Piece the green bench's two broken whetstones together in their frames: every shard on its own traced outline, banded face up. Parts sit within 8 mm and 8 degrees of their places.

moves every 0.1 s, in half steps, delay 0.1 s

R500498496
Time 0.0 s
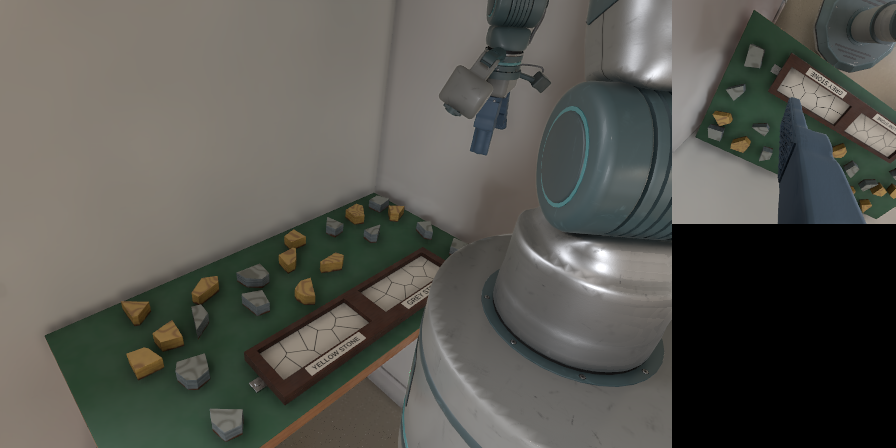C533 R577587451500600500446500416090e572451389

R498496500500502500500
R494496503500504500460
R476492516500512500460
R455488530500522500468
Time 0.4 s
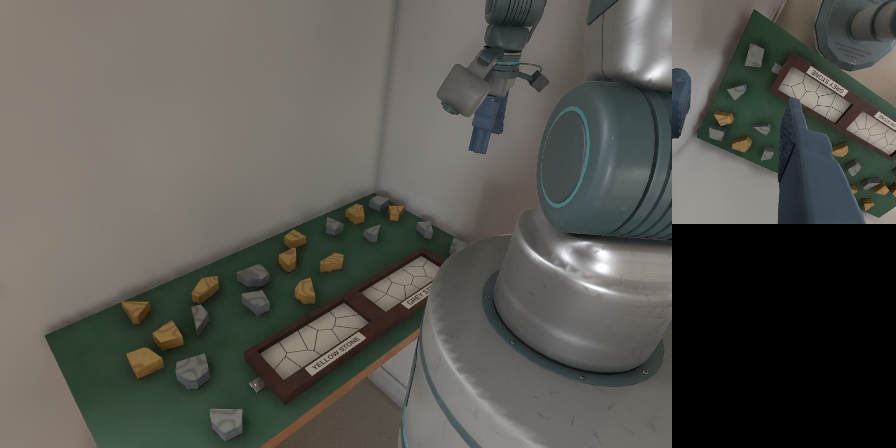C533 R575586453500600500443500418051e571451389

R431480548500532500500
R416476560502542500500
R407474567502546500500
R405474569502548500500
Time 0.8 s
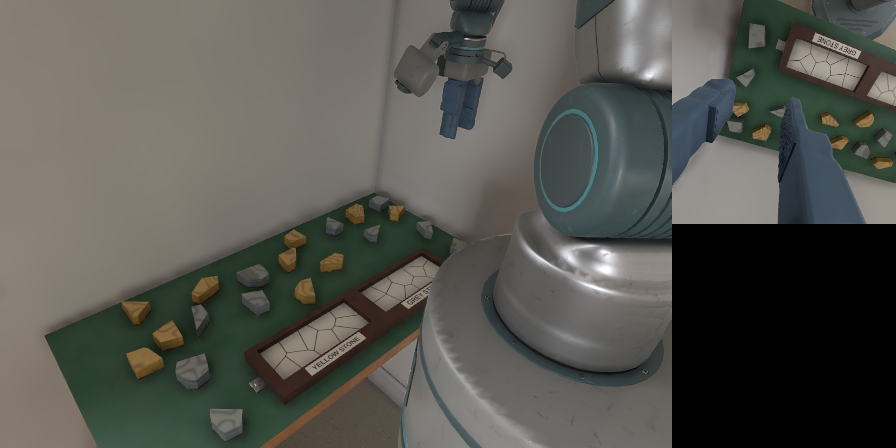C533 R559582465500600500422500437044e564454394

R412476562500544502500
R425480553502538502500
R448486535502526502500
R470490519502514500500
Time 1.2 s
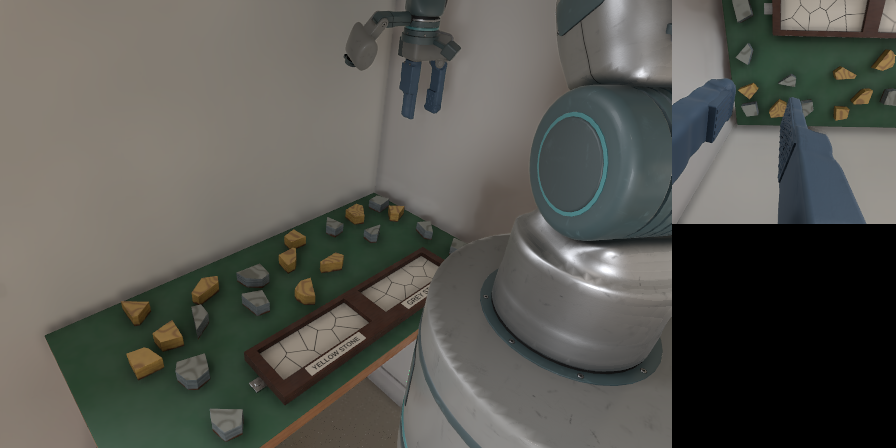C533 R543579476500600500408500460044e557459400

R489494505
R498494500502502502500
R500496498
hold
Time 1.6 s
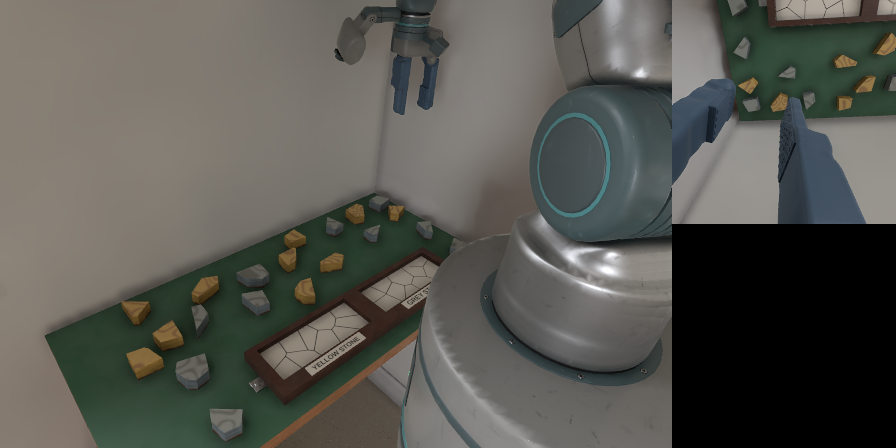C533 R541578478500600500407500463044e556459400

R500498498
hold
hold
R503494494
hold
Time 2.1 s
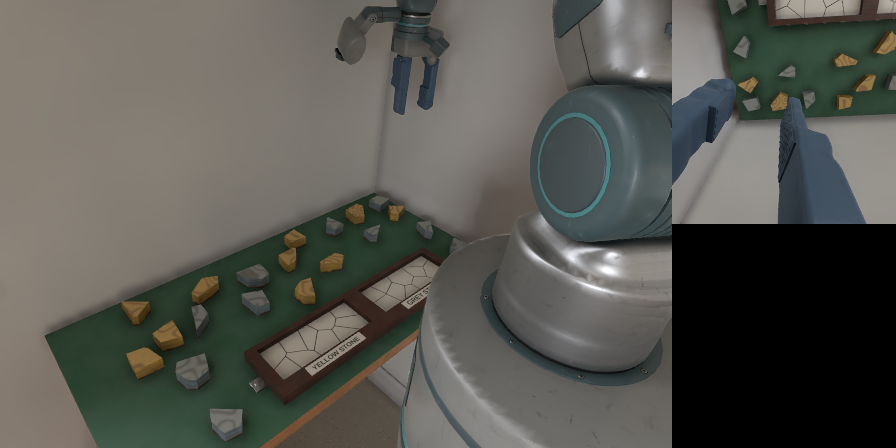C533 R541578478500600500407500462044e556459400

hold
hold
hold
B498495500
B492484500
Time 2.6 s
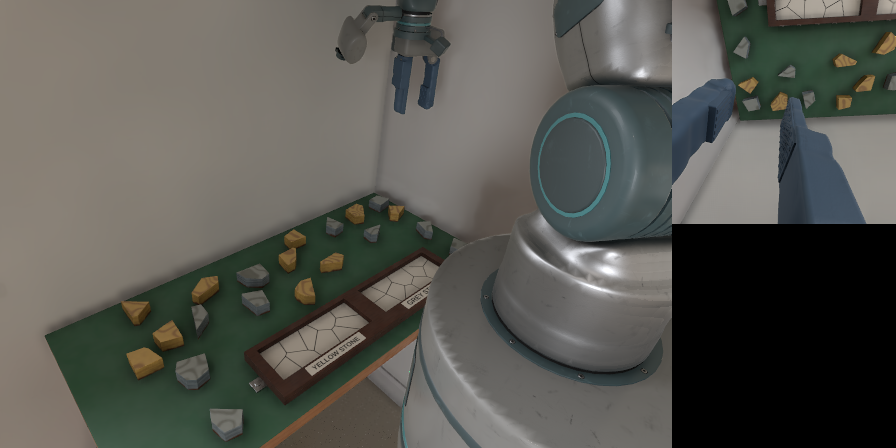C533 R542578477500600500407500462044e557459400

B485471500
R508498501 B482464501
B484467501
B490480500
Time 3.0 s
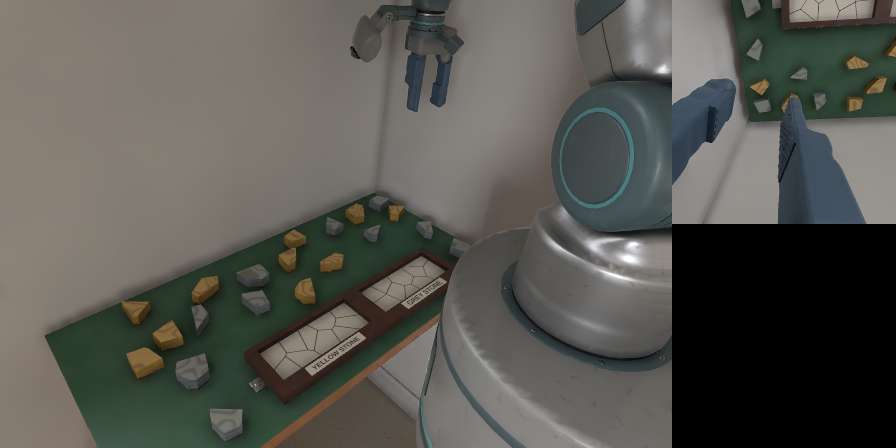C533 R551578483500600500407500462044e566459405

hold
hold
hold
hold
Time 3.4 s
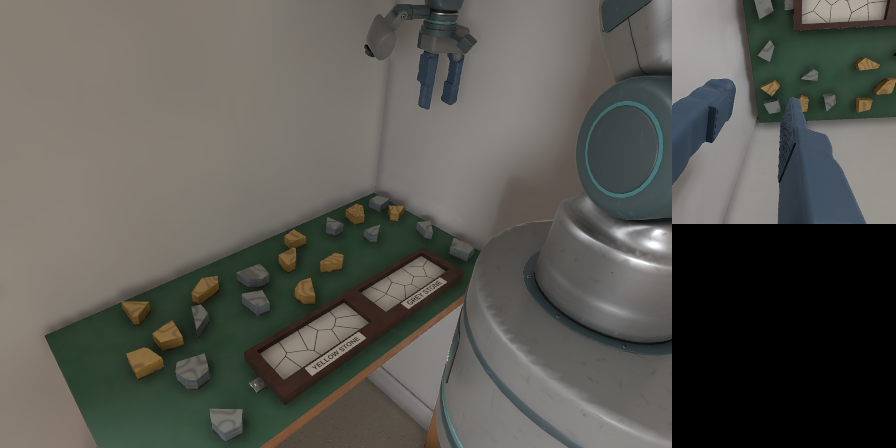C533 R554577485500600500407500462044e570459408

hold
hold
hold
hold
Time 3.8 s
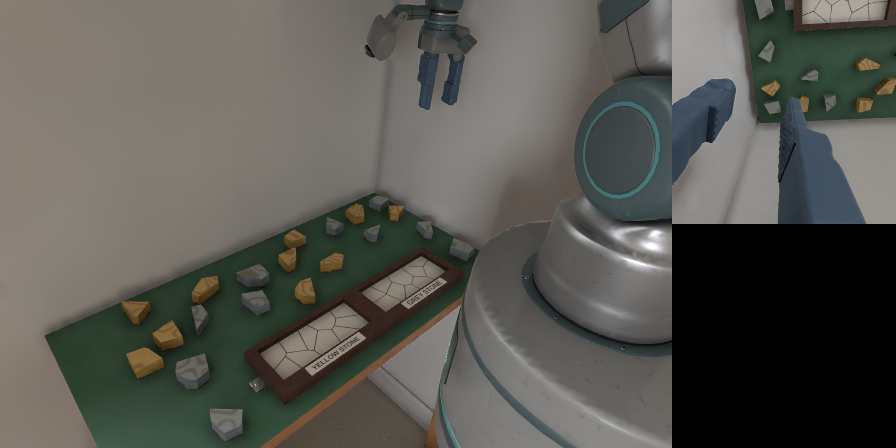C533 R556578486499600500407500462044e571459408

R502500496
R502506498e500512504
R502516498e500522504
R500526496e500534504
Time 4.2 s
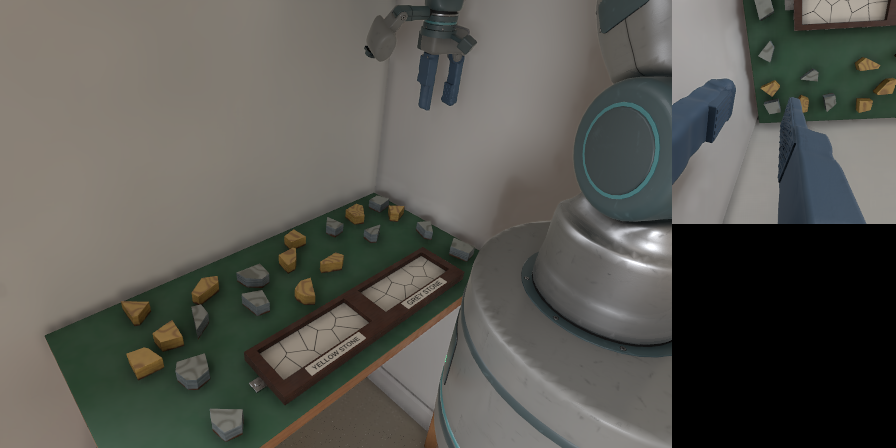C533 R556579486499600500407500462044e571461409

R500534496e500540502
R500540496e500546504
R500548498e497550508
R500550498e497550508
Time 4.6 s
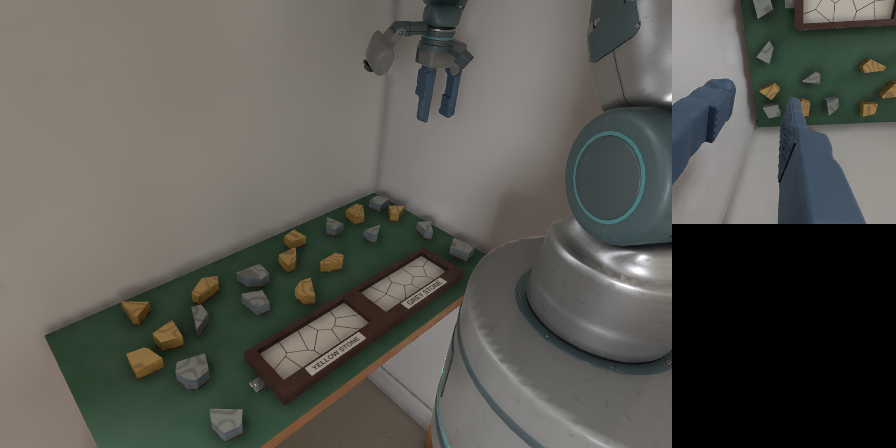C533 R556587486499600500407500462044e571469409

R500546496e499548506
R500540496e500546502
R500542496e500548504
R500540496e500548504
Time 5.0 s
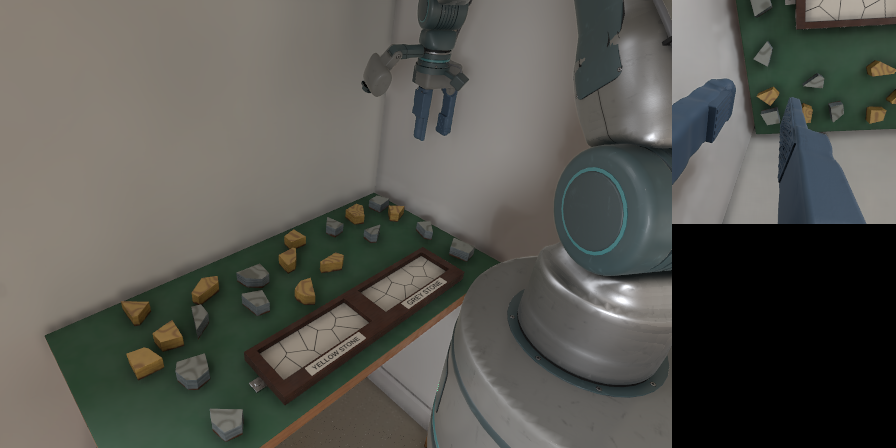C533 R556597486499600500407500462044e570479409

R500540496e500548504
R500542498e500548504
R500542498e500548504
R502542498e500548504
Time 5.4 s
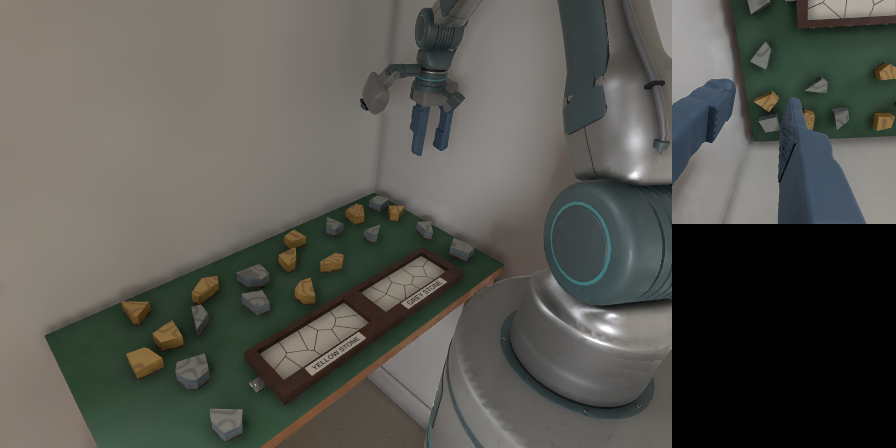C533 R556607486499600500407500462044e570488409

R502538496e500546502
R500542496e500548504
R500540496e500546502
R500542498e500548504
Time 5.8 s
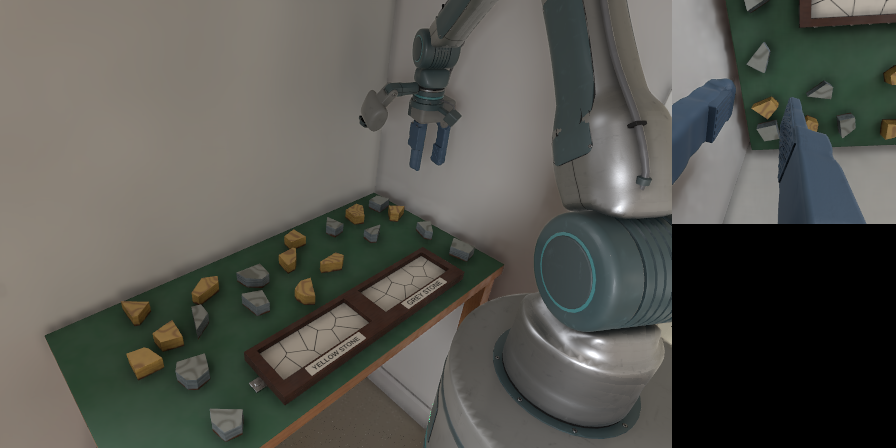C533 R556616486499600500407500462044e570497409

R500542498e500548504
R500540498e500548504
R500540496e500546502
R500540496e500546504
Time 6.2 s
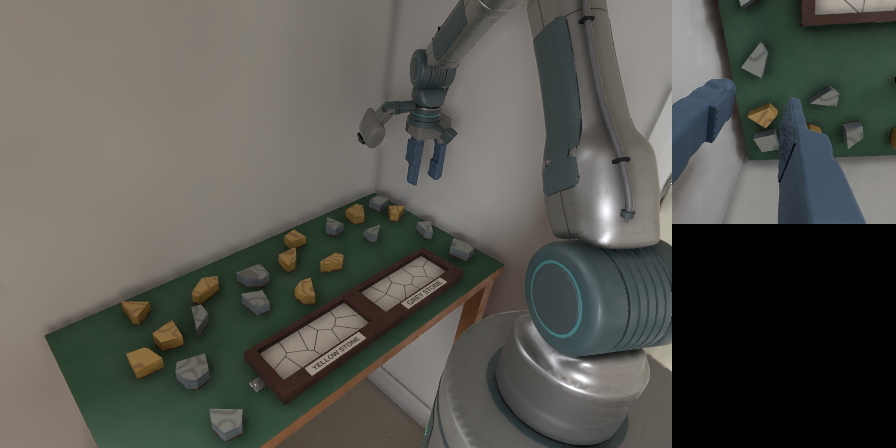C533 R556625486500600500407500462044e570506409

R500542496e500546504
R500538498e500546504
R500538498e500546502
R500540498e500548504
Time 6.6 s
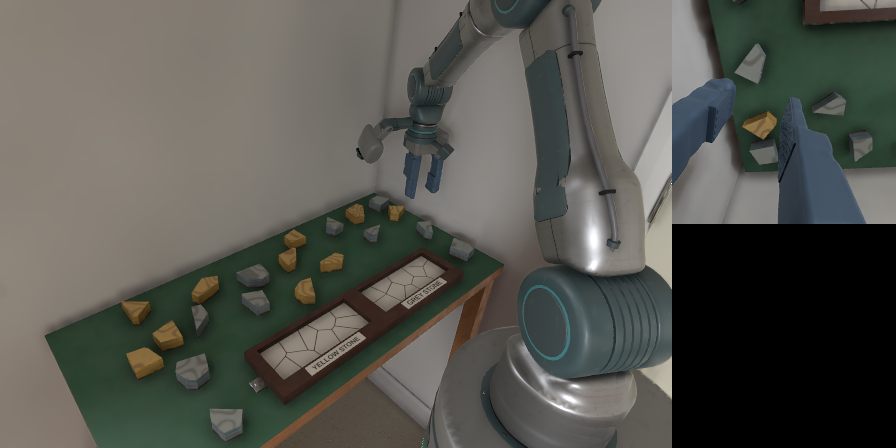C533 R556633486500600500407500462044e570515409

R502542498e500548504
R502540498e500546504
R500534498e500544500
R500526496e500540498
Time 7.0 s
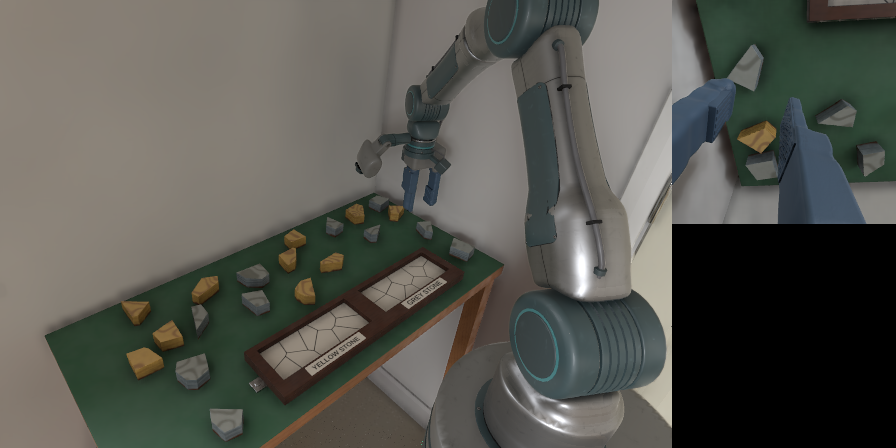C533 R556642486500600500407500462044e571524409

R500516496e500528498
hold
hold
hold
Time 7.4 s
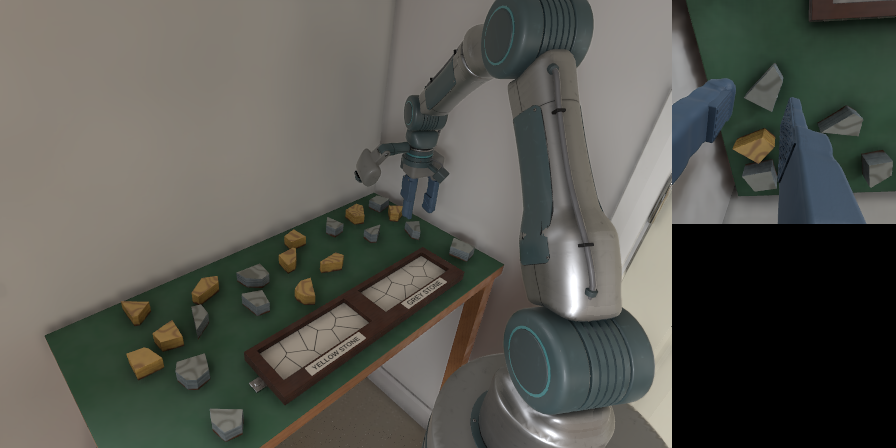C533 R556645486499600500407500462044e571527408

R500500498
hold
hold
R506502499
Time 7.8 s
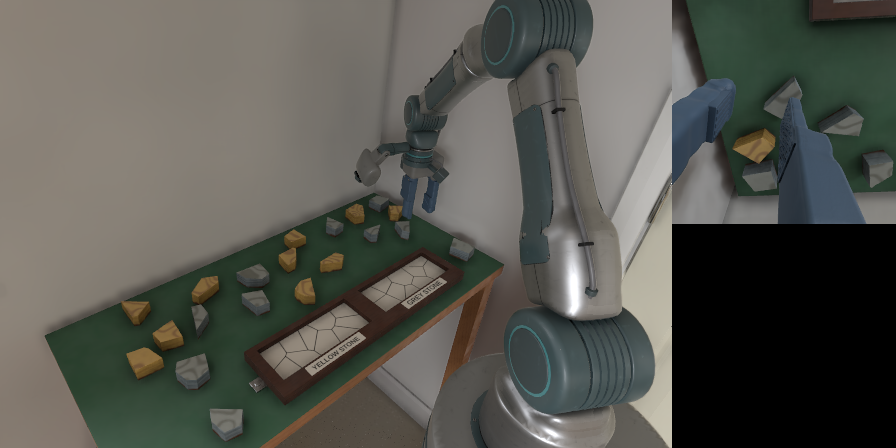C533 R556646486500600500407500462044e571527408

R512508501
R528516505500502500500
R539520508
R540520506
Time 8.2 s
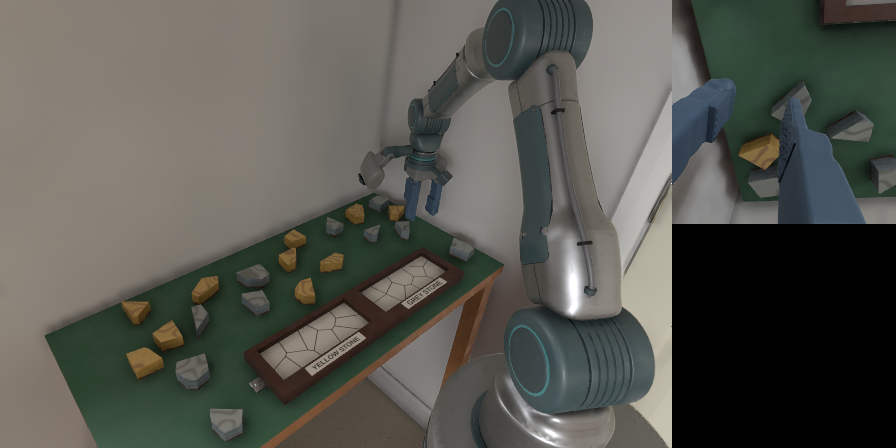C533 R561649487499600500407500463044e573529410

R526516504
R512508501
hold
hold
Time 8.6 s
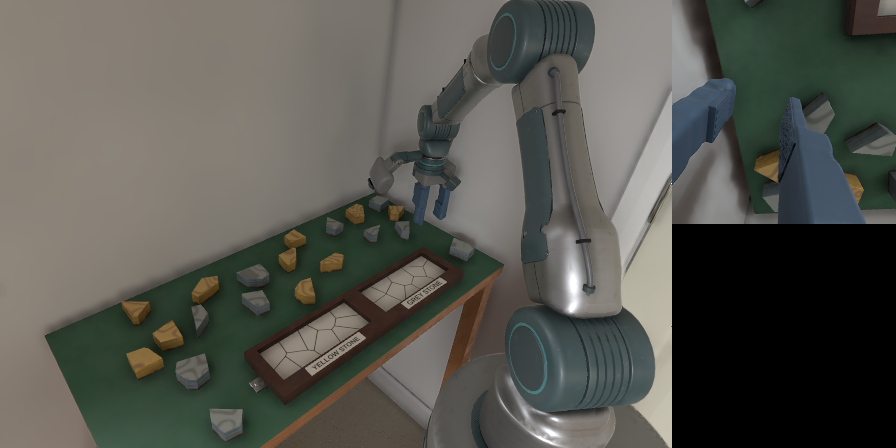C533 R564651488499600500407500463044e574530412

R494490495500504500500
R482484494500510500500
R455480490502524500500
R425480485502540500500
R394490478500554500500
